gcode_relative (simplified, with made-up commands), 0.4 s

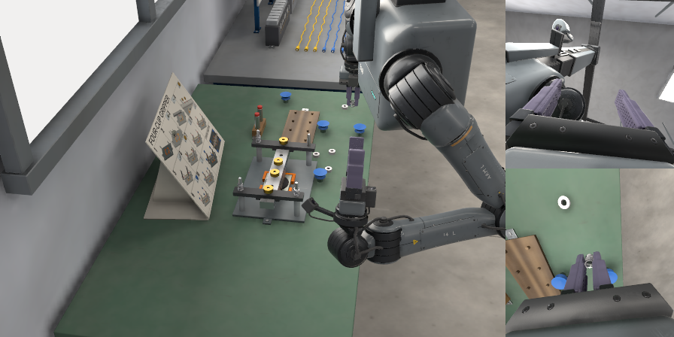R -10 -610 84, 0 0 -100, -96 26 0, 15. L 176 293 478, -10 -30 95, 20 93 32, 94. Base. Camera 427 1382 1191, -3 -83 -56, -100 7 -4

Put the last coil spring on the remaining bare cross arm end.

T1 G91 G1 X-0.3 Y-0.2 Z5.5 A0.0 B0.0 C0.0 S0.3
M100 (base) -0.6 0.7 0.0
